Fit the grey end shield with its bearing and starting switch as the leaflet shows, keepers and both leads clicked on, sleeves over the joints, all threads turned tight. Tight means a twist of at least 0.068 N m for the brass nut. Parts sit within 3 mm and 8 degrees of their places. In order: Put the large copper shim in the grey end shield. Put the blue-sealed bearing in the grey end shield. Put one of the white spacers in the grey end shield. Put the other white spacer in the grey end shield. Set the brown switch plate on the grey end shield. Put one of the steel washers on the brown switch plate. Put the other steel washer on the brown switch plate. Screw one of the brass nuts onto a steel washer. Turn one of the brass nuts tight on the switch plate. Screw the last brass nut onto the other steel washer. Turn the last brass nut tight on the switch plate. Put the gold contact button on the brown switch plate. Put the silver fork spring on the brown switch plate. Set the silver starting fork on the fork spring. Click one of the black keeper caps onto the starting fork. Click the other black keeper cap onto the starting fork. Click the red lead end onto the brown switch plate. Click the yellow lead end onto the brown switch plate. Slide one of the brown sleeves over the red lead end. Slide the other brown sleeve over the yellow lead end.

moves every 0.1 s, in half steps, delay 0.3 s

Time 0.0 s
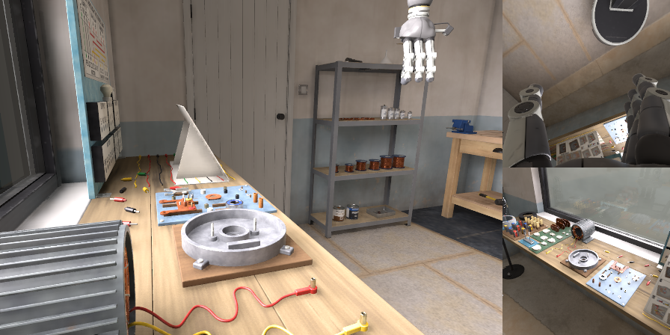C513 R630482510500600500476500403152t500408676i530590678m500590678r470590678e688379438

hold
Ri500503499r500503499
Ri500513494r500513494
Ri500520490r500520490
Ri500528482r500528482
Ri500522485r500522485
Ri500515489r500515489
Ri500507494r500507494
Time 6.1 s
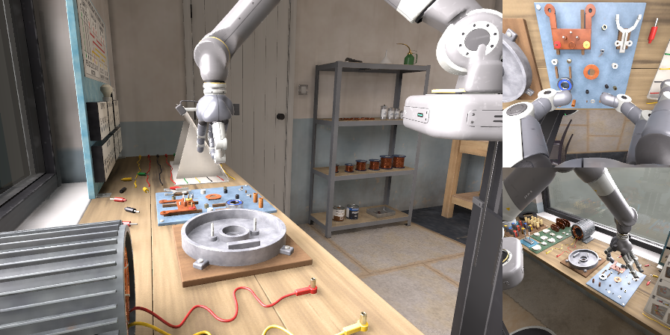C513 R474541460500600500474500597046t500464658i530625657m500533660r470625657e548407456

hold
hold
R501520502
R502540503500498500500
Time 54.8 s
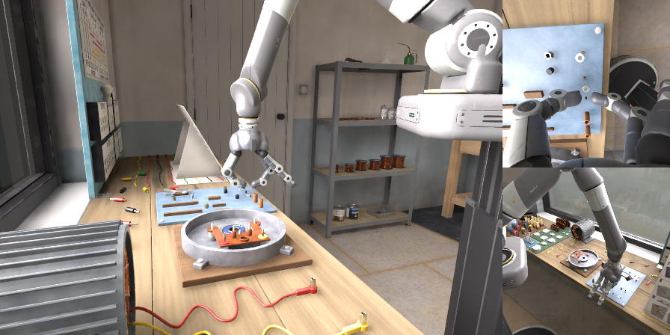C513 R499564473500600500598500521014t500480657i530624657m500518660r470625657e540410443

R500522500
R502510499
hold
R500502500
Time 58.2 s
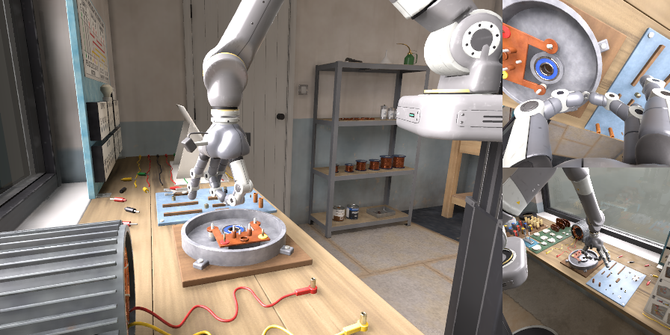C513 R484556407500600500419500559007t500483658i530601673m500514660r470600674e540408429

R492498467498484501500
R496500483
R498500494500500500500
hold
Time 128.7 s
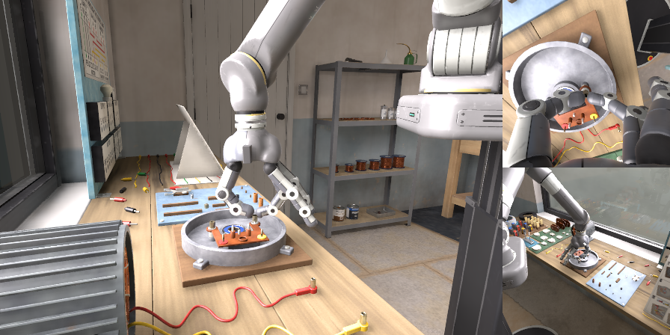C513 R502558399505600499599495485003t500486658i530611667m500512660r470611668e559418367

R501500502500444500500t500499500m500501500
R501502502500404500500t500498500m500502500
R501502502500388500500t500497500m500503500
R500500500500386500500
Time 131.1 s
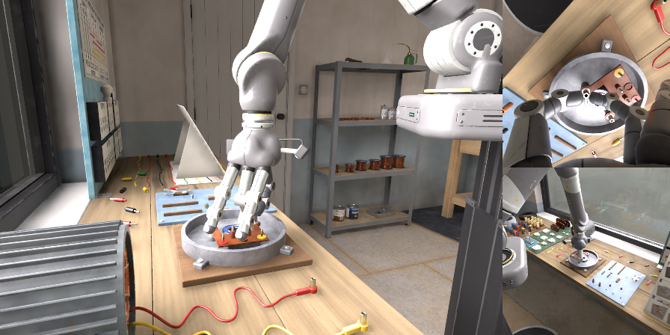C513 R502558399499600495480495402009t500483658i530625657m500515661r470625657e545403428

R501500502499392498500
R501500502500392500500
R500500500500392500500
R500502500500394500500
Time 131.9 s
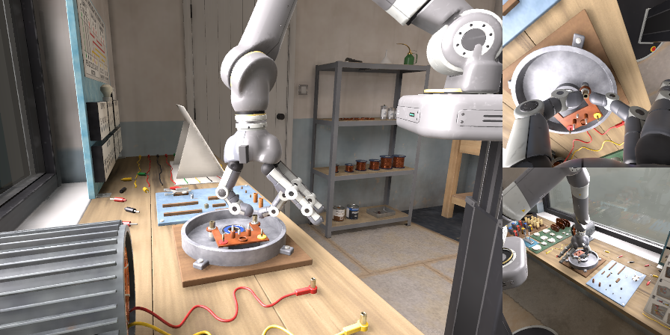C513 R502558399505600499598495483009t500483658i530625657m500515661r470625657e540411445

Rt500501500m500498499
Rt500505500m500494499
hold
Rm500495500
R500500500500502500500t500500499m500499499
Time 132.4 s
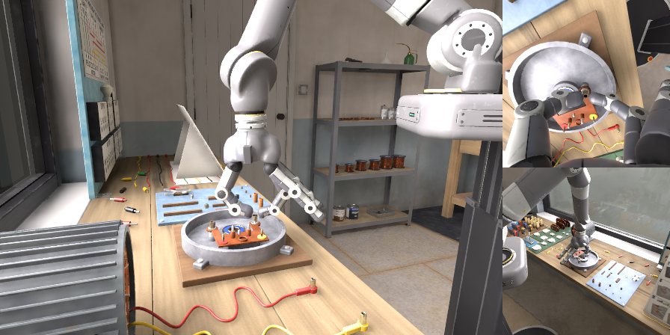C513 R502558399505600499599495485006t500484658i530625657m500513660r470625657e540411445

R502502499500534500500t500501499i500497502m500497498r500496504
R502502499500580500500t500501498i500495504r500493506
R500500500500604500500t500502499i500494505m500496498r500493506
R500500500500610500500i500492506
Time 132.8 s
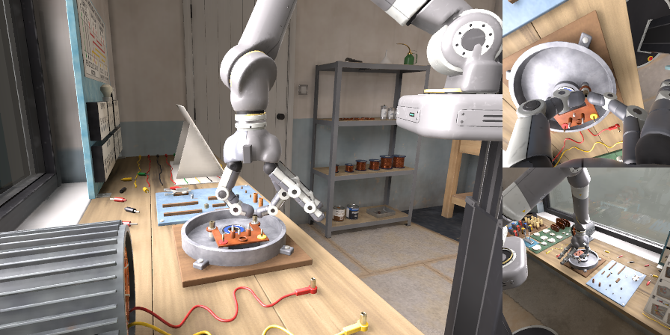C513 R502558399505600499598495481003t500485658i530625657m500512661r470625657e540410444

R500500500500610500500i500492506r500496503e513478458
R500500500500610500500i500493505r500496503
R500500500500610500500
R498500501500612500500i500497502r500496502
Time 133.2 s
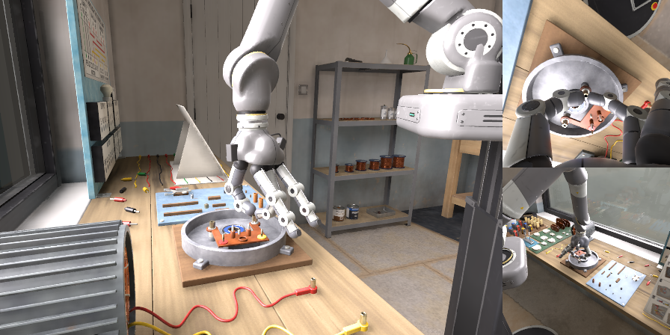C513 R502558399502600495546495411003t500485658i530615664m500512660r470617663e542406437

R498500501500614500500
R500500500500614500500r500497502
R500500500500614500500
R498500501500614500500
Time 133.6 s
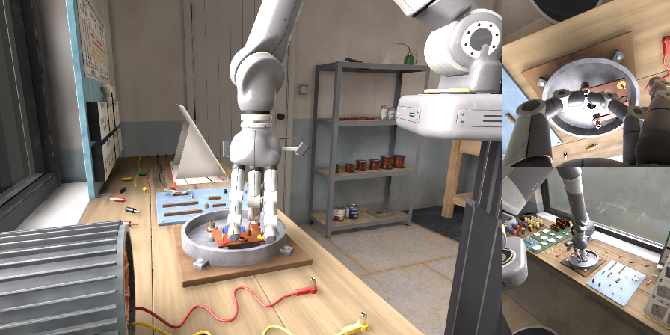C513 R502558398499600495471495404003t500486658i530612667m500512660r470613666e545402426

R499500503500614500500
R501500502502614499500
R500500500502614499500
R500500500500614500500
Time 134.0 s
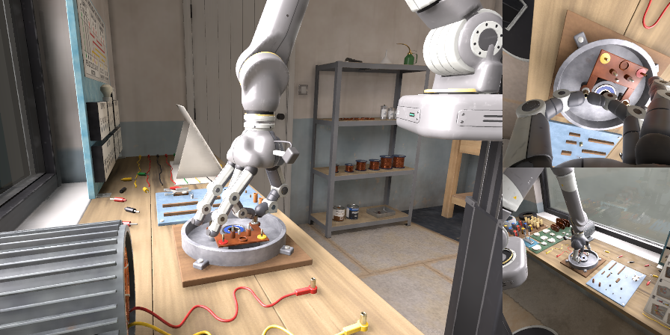C513 R502558399495600498404495473003t500485658i530611667m500511660r470611668e548401413

R500500500501614502500
R500500500503614501500
R500500500500614500500
R500500500500614500500
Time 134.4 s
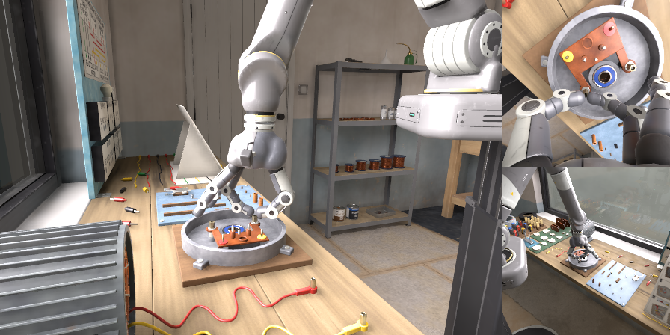C513 R502558399496600502413495549003t500485658i530611667m500511660r470611668e552402400

R500500500502614499500
R500500500503614501500
R500500500501614502500
R500500500500614500500
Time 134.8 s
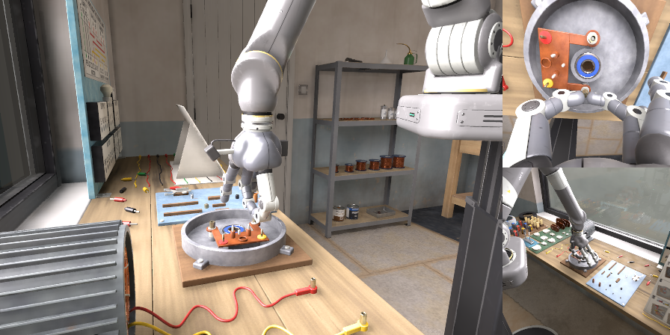C513 R502558399500600505484495599003t500485658i530611667m500511660r470611668e554405387

R500500500500614500500
R500500500502614499500
R500500500502614499500
R500502500500614500500
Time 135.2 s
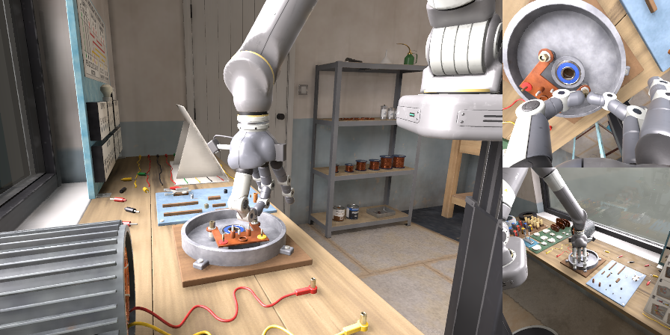C513 R502558399504600503575495566003t500485658i530611667m500511660r470611668e557411376

R500500500501592502500
R500500500500544500500
R498500501500510500500
hold
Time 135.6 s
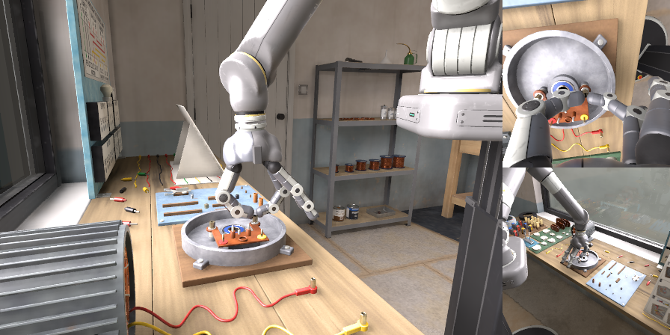C513 R502558399505600499600495496003t500485658i530611667m500511660r470611668e559417367

hold
R501500502500492500500t500501499m500498499
R501500502500480500500t500500499m500499500
R501500502500442500500t500498500m500502500
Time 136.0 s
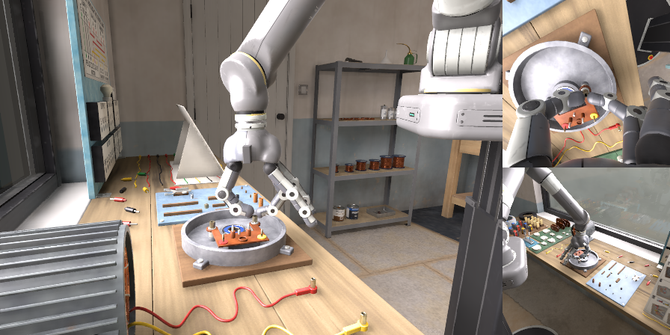C513 R502558399505600499599495484003t500485658i530611667m500512660r470611668e559418366

R501500502500404500500t500497500m500503500
R500500500500388500500
R500500500500386500500t500499500i500502498m500502500r500502498
R500500500500386500500i500508494r500508494
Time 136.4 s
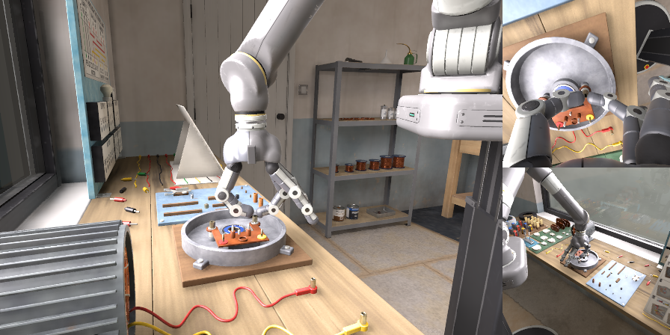C513 R502558399505600501596495527006t500484658i530611667m500513660r470611668e558414371

R500500500500386500500i500510492r500511492
R500498500500388500500i500510493r500510493
R501498502500386500500r500506495
R501500502500386500500i500504497r500503497
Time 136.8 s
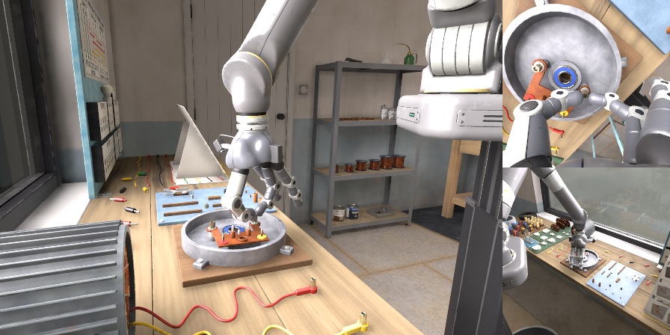C513 R502558399502600505549495587008t500483658i530615664m500514660r470615664e556408380

R498500501499388498500r500502498
R500500500499386498500r500505496
R500500500500386500500i500501499
R500498500500388500500r500503497
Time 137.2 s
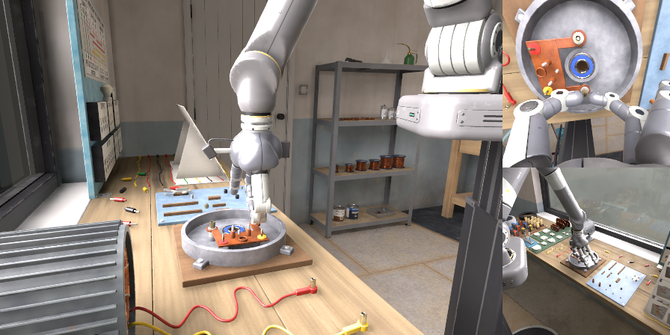C513 R502558399498600505453495588009t500483658i530624658m500515660r470621660e553404392

R500498500499388498500
R501500502499388498500
R499500503497386499500
R500500500497388499500
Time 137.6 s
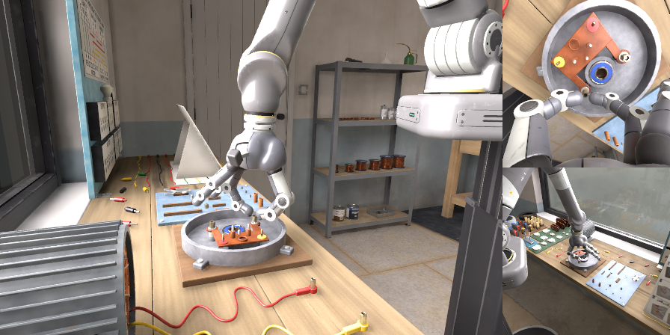C513 R502558399495600502405495530009t500483658i530624657m500515660r470625657e550401405

R500500500500388500500
R500500500500386500500
R500500500499386498500
R501500502499388498500
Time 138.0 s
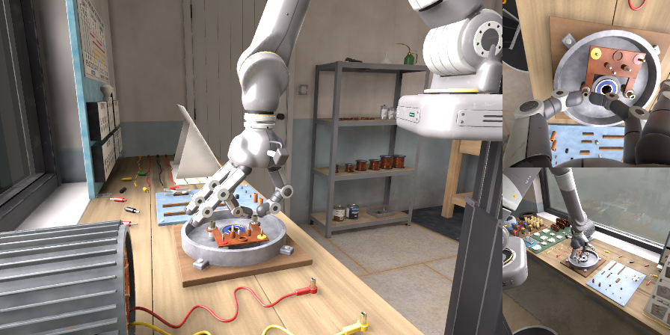C513 R502558399496600497424495436009t500483658i530624657m500515660r470625657e547401418

R501500502500388500500
R500500500500390500500
R500502500499392498500
R500500500499392498500
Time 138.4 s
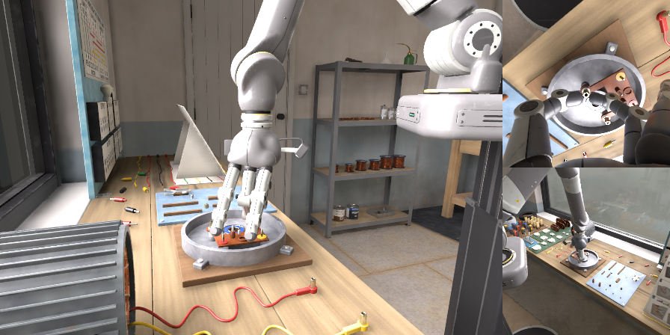C513 R502558399500600495491495401009t500483658i530625657m500515660r470625657e544404431

R500500500500392500500
R500500500500392500500
R500502500500394500500
R500500500500426500500
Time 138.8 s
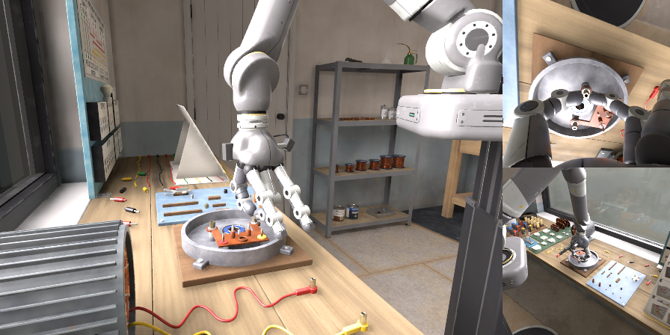C513 R502558399504600497576495436009t500483658i530625657m500515660r470625657e541408441

R500500500500470500500
hold
hold
Rt500502500m500498500
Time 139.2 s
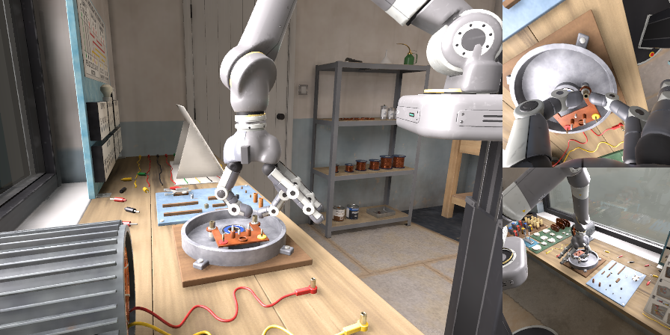C513 R502558399505600500599495486009t500483658i530625657m500515660r470625657e540411445

Rt500505500m500495500
Rt500505500m500495500
Rt500505500m500495500
R501500502500502500500t500500499m500499499
